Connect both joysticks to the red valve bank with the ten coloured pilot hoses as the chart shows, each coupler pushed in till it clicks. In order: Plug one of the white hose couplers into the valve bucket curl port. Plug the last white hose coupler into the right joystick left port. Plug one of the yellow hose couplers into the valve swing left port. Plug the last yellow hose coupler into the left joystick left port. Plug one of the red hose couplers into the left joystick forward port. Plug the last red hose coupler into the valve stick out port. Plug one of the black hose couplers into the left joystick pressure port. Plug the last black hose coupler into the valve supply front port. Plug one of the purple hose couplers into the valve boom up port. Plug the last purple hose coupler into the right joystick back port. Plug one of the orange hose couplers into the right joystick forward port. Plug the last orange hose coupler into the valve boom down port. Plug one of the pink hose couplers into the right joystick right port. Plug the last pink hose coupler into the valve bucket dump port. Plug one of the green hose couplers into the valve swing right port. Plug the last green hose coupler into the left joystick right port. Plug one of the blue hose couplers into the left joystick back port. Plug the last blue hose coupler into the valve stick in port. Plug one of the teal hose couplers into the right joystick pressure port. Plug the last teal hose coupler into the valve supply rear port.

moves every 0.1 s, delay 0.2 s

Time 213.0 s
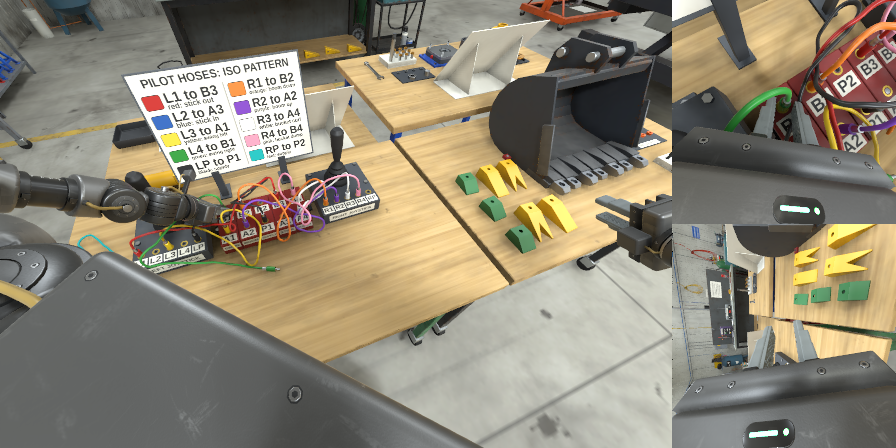C553 R628596337503544590542581459027e654557217 L409655384526576560591501459023e359556312 E525553

L489458475
L493450479500500499500
L504453486497498495500
L518465492492495490500
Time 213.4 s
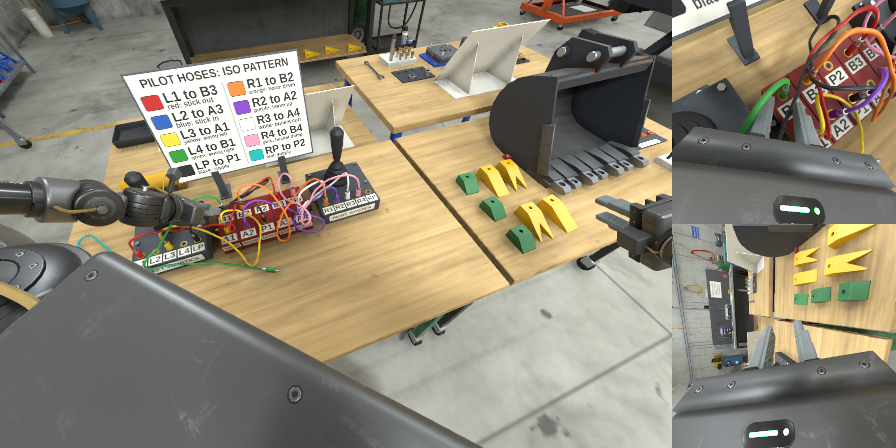C553 R628596337503544590542581459027e654557217 L406646376527575561591500459027e353551300 E525553

L533480494486491484500
L545492492480487478500
L552498486476484475500
L554499481472482474500
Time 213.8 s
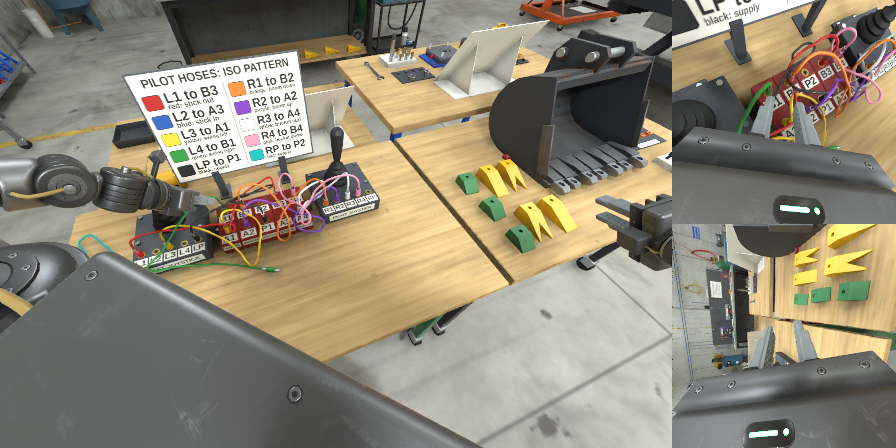C553 R628596337503544590542581459027e654557217 L411631372532576556593486465027e351548293 E525553

L550499477470481476500
L547499475468479477500
L541499474467478479500
L537499473466478481500
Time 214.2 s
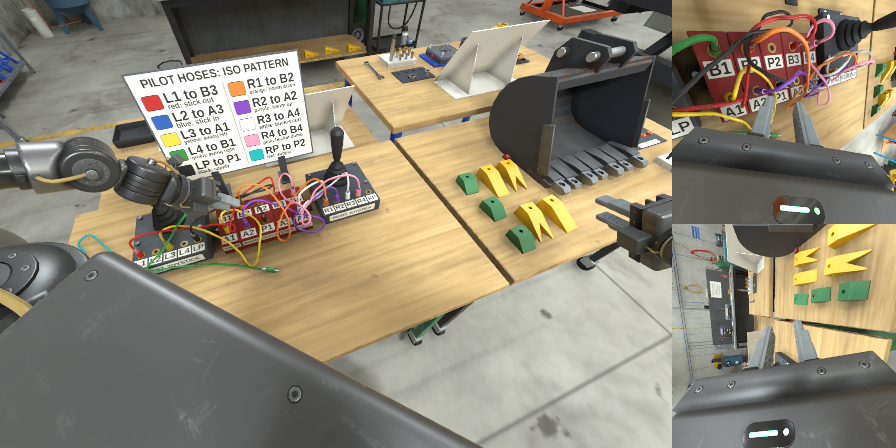C553 R628596337503544590542581459027e654557217 L432630365548579538586449498027e354549303 E525553

L531500473465477483500
L526500473464476484500
L519502474463475486500
L513504474462475488500
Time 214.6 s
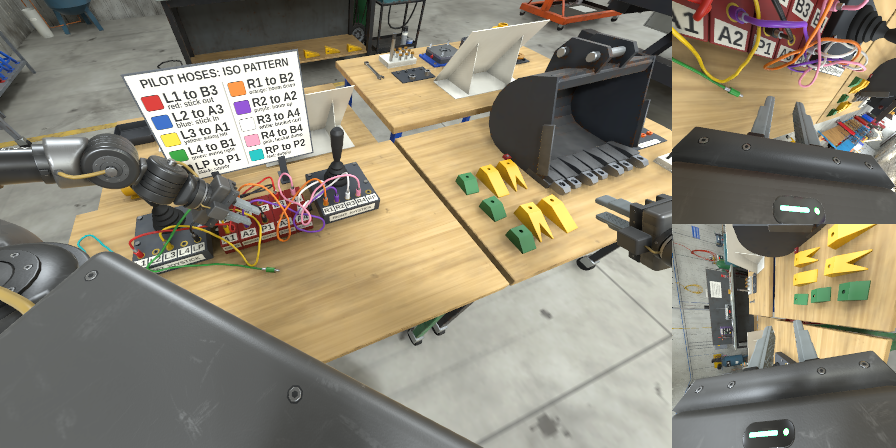C553 R628596337503544590542581459027e654557217 L445630356559578521567438541027e357551309 E525553

L507510476462475490500
L502517478463475492500
L497528482469478494500
L495539487476483496500
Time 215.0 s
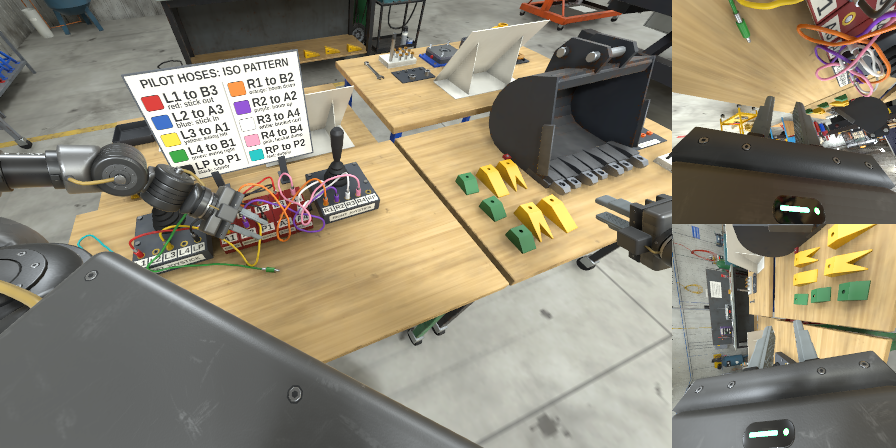C553 R628596337503544590542581459027e654557217 L452632345570572503531466589027e358552311 E525553

L495547491485489498500
L498549496492495499500e516517523
L499541498497498500500
L500527501
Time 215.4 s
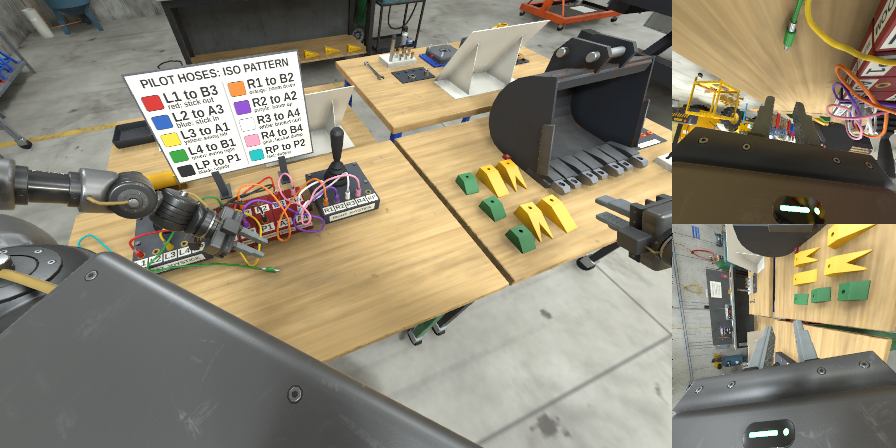C553 R628596337503544590542581459027e654557217 L451646340574567497507497600027e361557314 E525553

L499516499
hold
hold
hold
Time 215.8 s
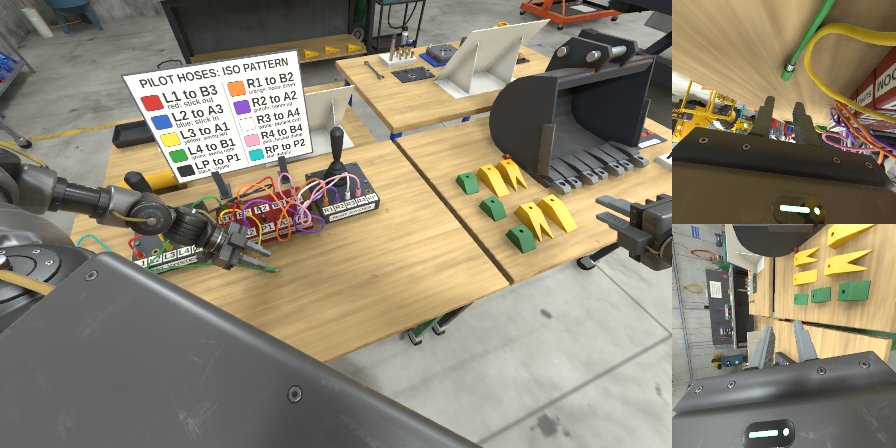C553 R628596337503544590542581459027e654557217 L451658339575567496505500600027e365561320 E525553

hold
L500503510500502500500
L500506517500504500500
L500513515500504500500
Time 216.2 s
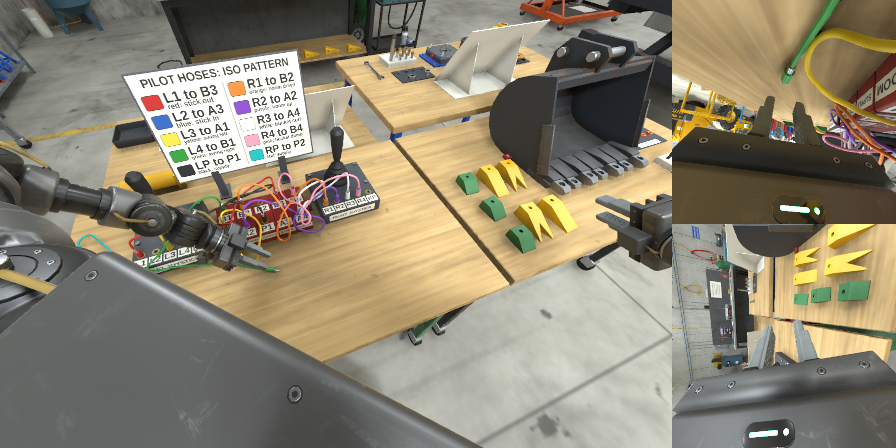C553 R628596337503544590542581459027e654557217 L451658339574567496505500600027e365562320 E525553

L500518506
L499516495
L498508488
L498502485
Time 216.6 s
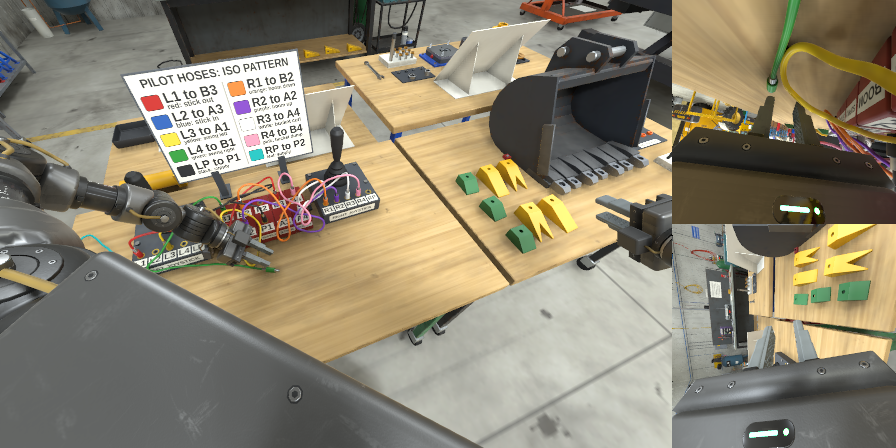C553 R628596337503544590542581459027e654557217 L451664344574567493510500600027e369564324 E525553

L498501487
L499506492
L500510496
L500512499
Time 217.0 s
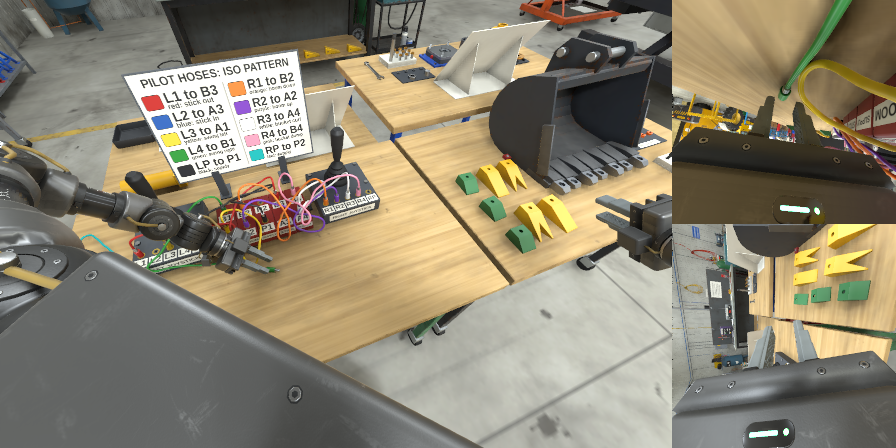C553 R628596337503544590542581459027e654557217 L450665339574567493509500600027e368565323 E525553

L500510500
L500506500
hold
hold
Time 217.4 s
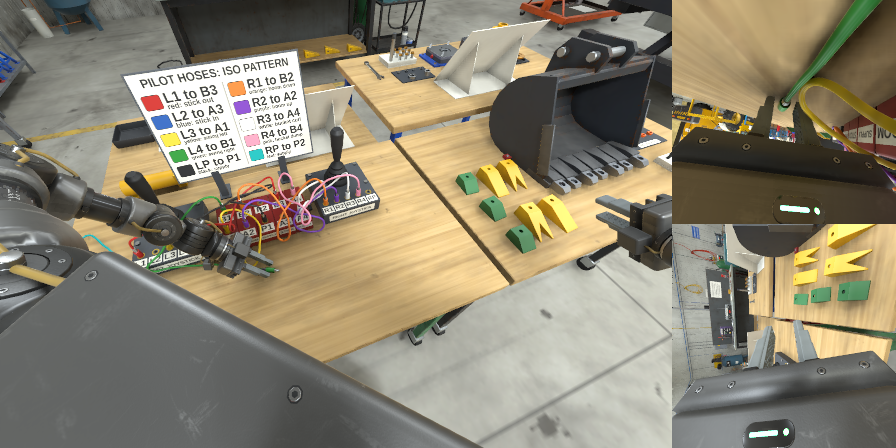C553 R628596337503544590542581459027e654557217 L450669338574567493509500600027e370568324 E525553

L500501500500500500473
hold
hold
hold
hold
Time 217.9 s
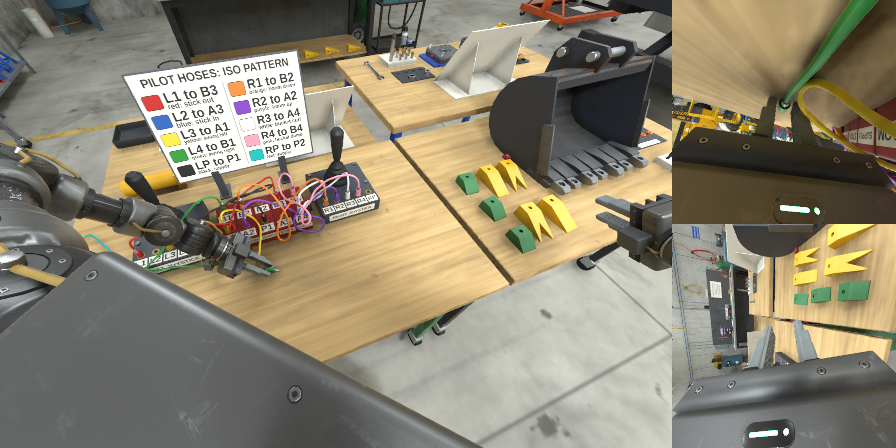C553 R628596337503544590542581459027e654557217 L450669339574567493509500600021e370568324 E525553

hold
L500493500
L500484500
L500466501
L500450501501500500500
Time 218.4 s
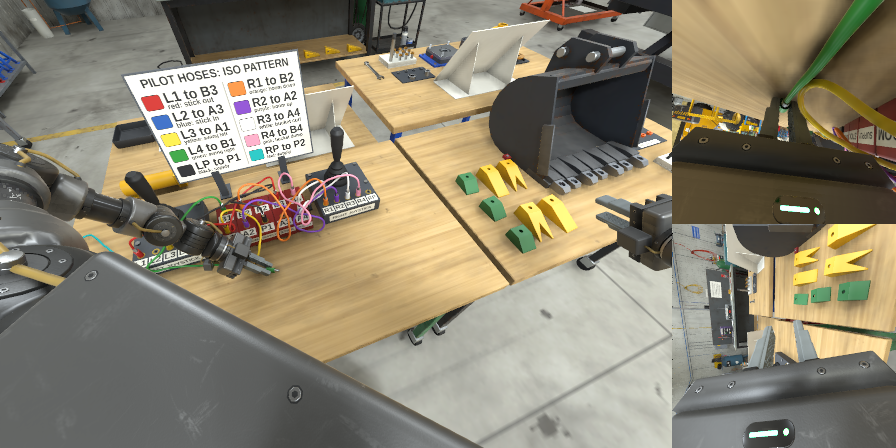C553 R628596337503544590542581459027e654557217 L450669338574567493509500600013e370568324 E525553

L495436501505501502500
L490430501511503504500
L481431504519505507500
L474439506526507510500
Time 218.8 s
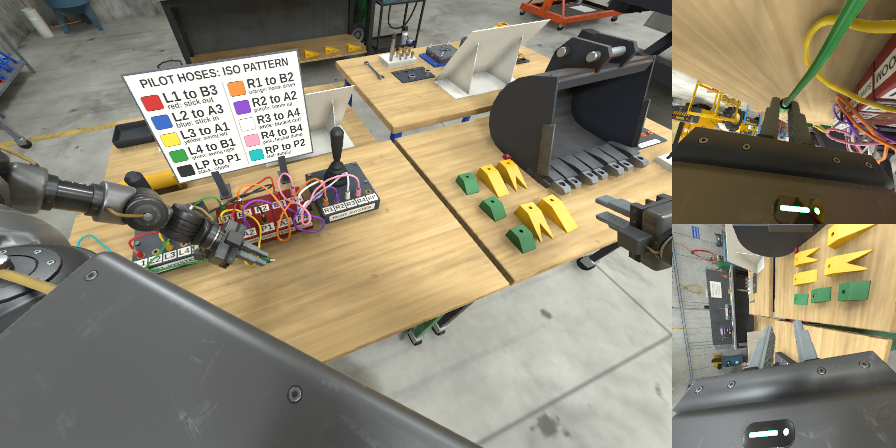C553 R628596337503544590542581459027e654557217 L449652339573568495509498600013e362558316 E525553

L467451507531509514500e477484446
L464463507532510517500e481490449
L462472508532510520500
L461477509530510523500
